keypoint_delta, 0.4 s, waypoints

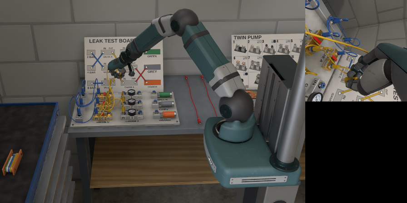R -157 821 1605, 15 84 53, -97 3 23, 4, tips 15 36 124, 23 53 125, 7 57 126. Base. Camera 1797, 0 52 86, 100 0 0

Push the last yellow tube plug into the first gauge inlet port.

R506529550501501498510500498t501514496i499495498m499493497 B500500500
